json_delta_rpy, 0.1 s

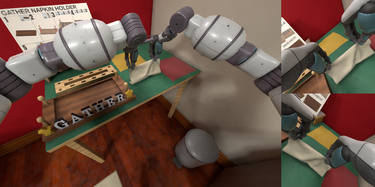R 837 -252 117, -2 0 -100, 91 42 -2, 0, tips 25 52 153, 29 70 153, 8 62 155. L 787 -90 111, -1 0 -100, -99 -16 1, 0, tips 22 -55 153, 31 -72 155, 6 -65 152. Base. Camera 257 -18 458, 65 -15 -75, -23 -97 0

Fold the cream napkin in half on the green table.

{"right": {"position": {"x": 3.2, "y": 1.4, "z": 0.3}}, "left": {"position": {"x": 3.4, "y": 1.3, "z": 0.1}}}
